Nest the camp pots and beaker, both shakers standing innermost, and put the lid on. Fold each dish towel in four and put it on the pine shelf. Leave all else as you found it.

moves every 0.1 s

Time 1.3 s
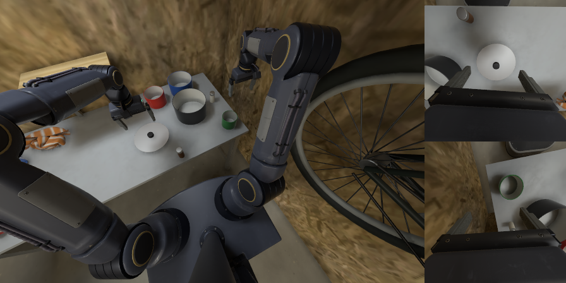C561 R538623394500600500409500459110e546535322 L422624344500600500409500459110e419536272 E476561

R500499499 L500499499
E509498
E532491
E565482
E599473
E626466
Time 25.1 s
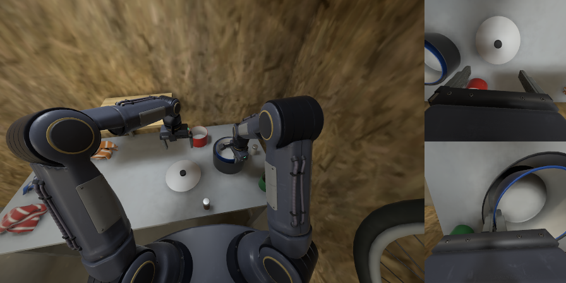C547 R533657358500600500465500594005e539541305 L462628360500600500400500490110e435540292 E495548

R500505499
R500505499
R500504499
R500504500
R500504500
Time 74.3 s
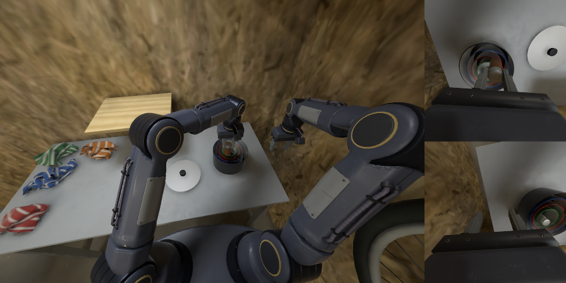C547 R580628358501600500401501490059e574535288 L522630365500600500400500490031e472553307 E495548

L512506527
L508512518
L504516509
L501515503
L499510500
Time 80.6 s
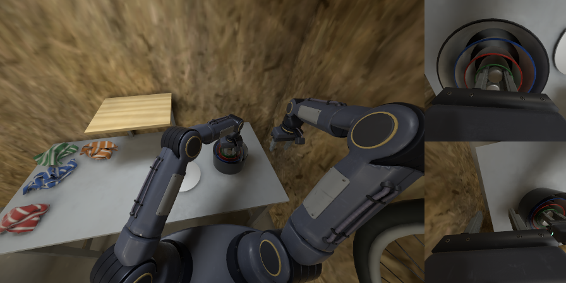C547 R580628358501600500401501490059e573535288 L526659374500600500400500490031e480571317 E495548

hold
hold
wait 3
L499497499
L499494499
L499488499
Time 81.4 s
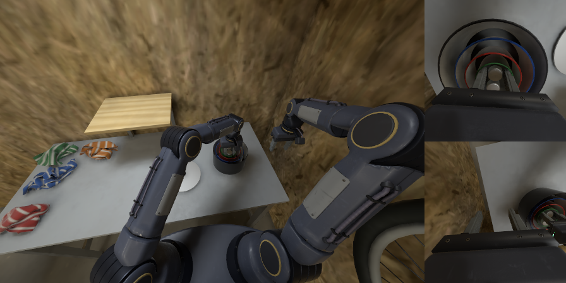C547 R580628358501600500401501490059e573535288 L526658374500600500400500490037e480571317 E495548

L499482499
L499476499
L497472498
L492470497
L485470495500500500505
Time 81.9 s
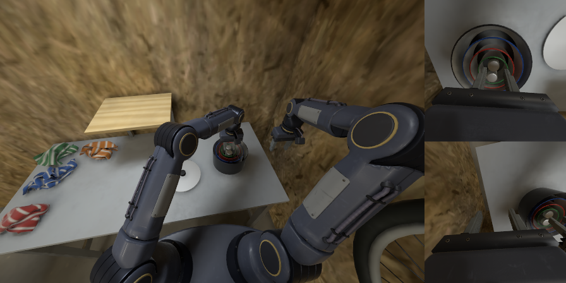C547 R580628358501600500401501490059e573535288 L524645373500600500400500490037e478566314 E495548

L474479490
L463489486499500500509
L455496484
L454499483500500500513
L453500482
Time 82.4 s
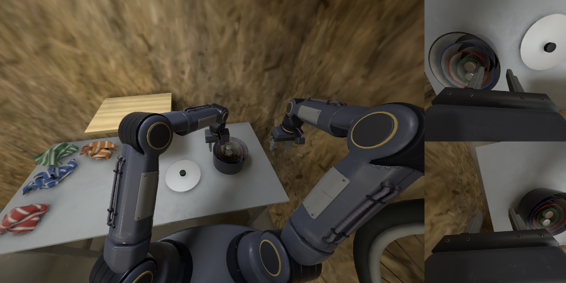C547 R580628358501600500401501490059e574535288 L507641367500600500400500490050e464553308 E495548

L453500482500500500504
L453500482
L453500482500500500504
L454501482
L454503483
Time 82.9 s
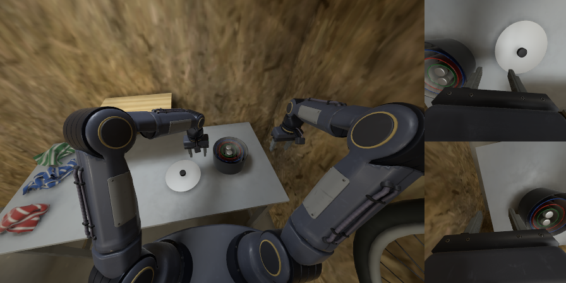C547 R580628359501600500401501490059e574535288 L481642357500600500400500491058e448543300 E495548

L457509484
L461516485
L465525486
L469531487
L476534490
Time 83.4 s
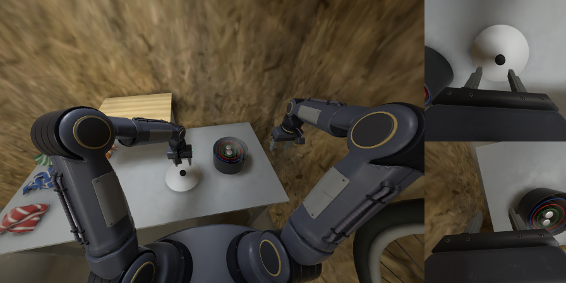C547 R580628359501600500401501490059e574535288 L463654350500600500400500490058e439542297 E495548

L484533493
L492526496
L497517498
L499508498
L500502499
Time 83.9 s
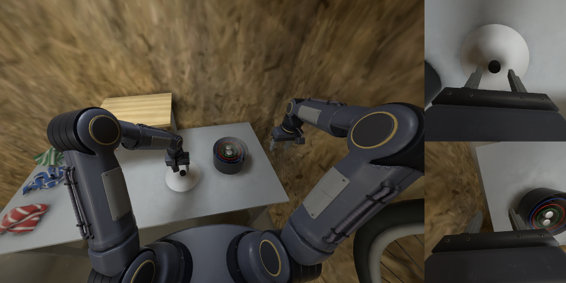C547 R580628358501600500401501490059e574535288 L460664349500600500400500490058e438546302 E495548

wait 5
L500500500
hold
hold
hold
L500500499500500500497
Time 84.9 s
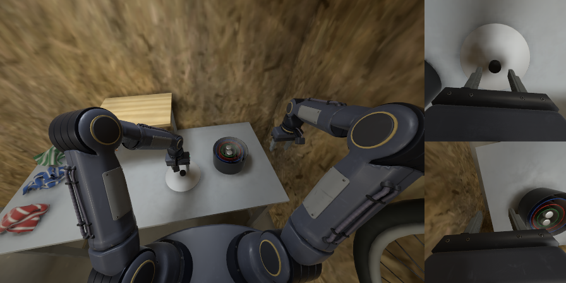C547 R580628359501600500401501490059e574535288 L460664349500600500400500490058e439546302 E495548

L500503499
L500505499
L499506499
L499505499
L499505499500500500495
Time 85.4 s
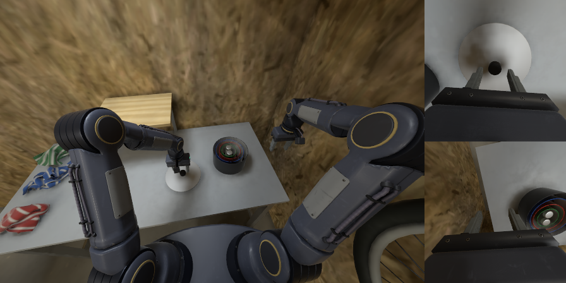C547 R580628359501600500401501490059e574535288 L460666349500600500400500490055e439548304 E495548

L500505499
L500506499
L500506499
L499505499
L499505499
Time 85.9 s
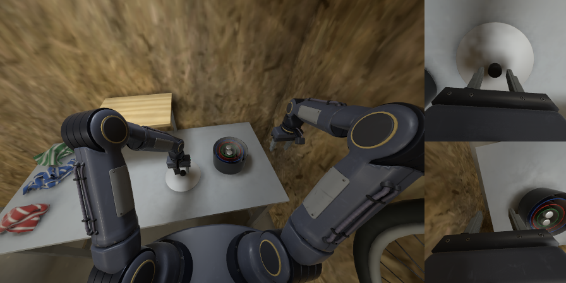C547 R580628359501600500401501490059e574535288 L460669349500600500400500490050e440549305 E495548

L499506499500500500496
L500506499
L500505499
L500505499
L499505499
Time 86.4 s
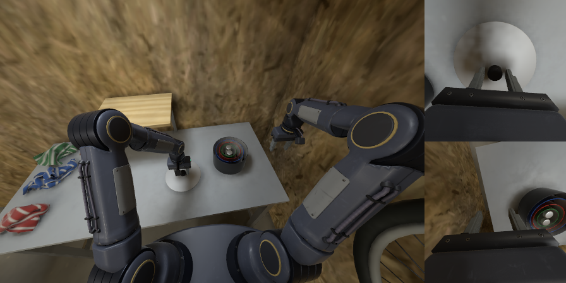C547 R580628359501600500401501490059e574535288 L460673349500600500400500490046e440551307 E495548

L499506499
L499505499
L500503499
hold
hold
L500499499500500500460
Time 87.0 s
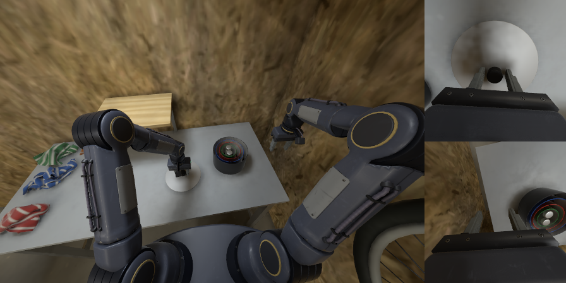C547 R580628358501600500401501490059e574535288 L460675349500600500400500490046e441552309 E495548

L500499499500500500460
L500499499500500500460
L499499499500500500462
hold
hold
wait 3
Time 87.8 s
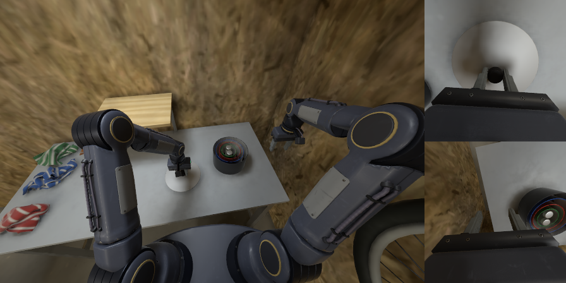C547 R580628358501600500401501490059e574535288 L460675349500600499400500490033e441552308 E495548

L500496499
L500490499
L500481499
L500473499501500500500
L500466499
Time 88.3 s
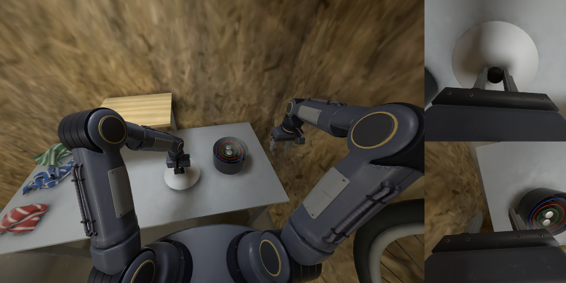C547 R580628358501600500401501490059e574535288 L460668349500600500400500490033e440548304 E495548

L500463499
L500463499
L500463500
L500463500
L500463500
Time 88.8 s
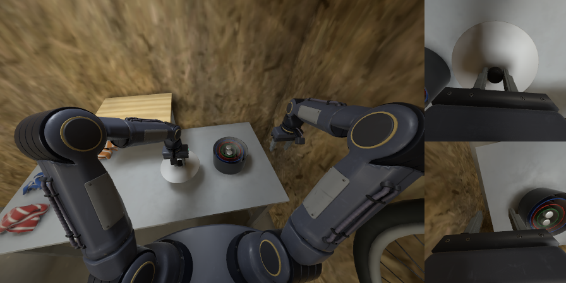C547 R580628359501600500401501490059e574535288 L460648349500600500400500490033e437540294 E495548

L502466500
L506471501
L515479505
L524489508e508503508
L530495510
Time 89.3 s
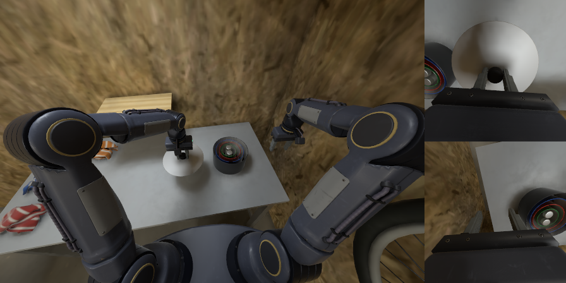C547 R580628359501600500401501490059e574535288 L466637352500600500400500490033e438538290 E495548

L532498512
L533499512
L534499512
L534499512
L534499512
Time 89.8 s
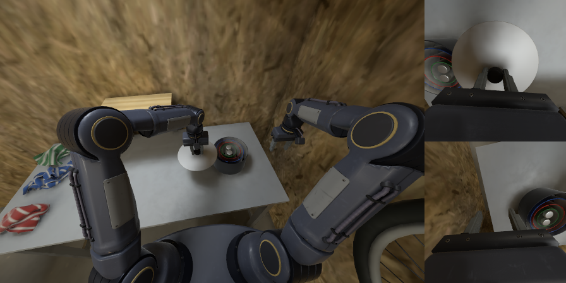C547 R580628359501600500401501490059e574535288 L485637359500600500400500490033e447542298 E495548

L533499511
L533499511
L533499512
L533499512
L533499512
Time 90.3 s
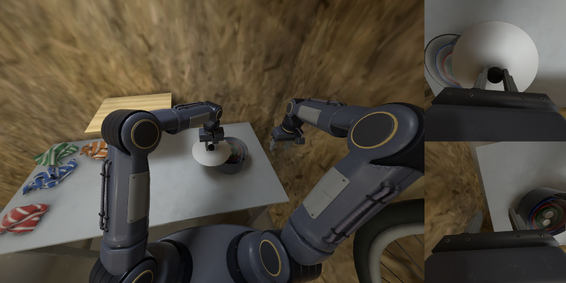C547 R580628358501600500401501490059e574535288 L502637366500600500400500490033e459549305 E495548

L533499512
L533499512
L533499511
L533499511
L531500511
